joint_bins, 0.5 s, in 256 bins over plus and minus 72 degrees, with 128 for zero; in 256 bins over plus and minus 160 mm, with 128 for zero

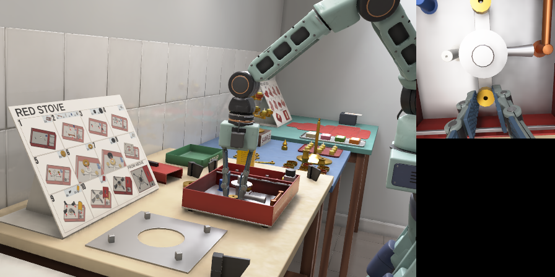R joints -60 47 -39 101 41 46 78, 459 268 879, 0 1 -100, -97 -23 0, 24. Torso joints 384. Base. Camera 110 1331 1236, 37 -91 -19, -92 -39 8

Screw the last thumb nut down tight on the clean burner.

117 136 111 128 145 137 211 26 128 128 128 128
